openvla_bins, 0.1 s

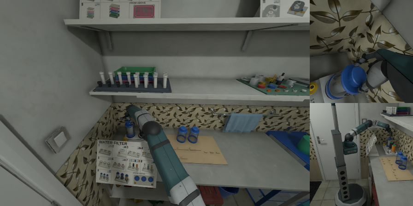R -244 180 970, 0 86 51, -47 -45 76, 20, tips -6 21 124, 35 69 125, 7 44 69. Base. Camera 847, 0 -86 -50

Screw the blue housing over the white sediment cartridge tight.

128 128 128 128 128 128 11 130 128 128 127 127 128 128 128 128 128 128 128
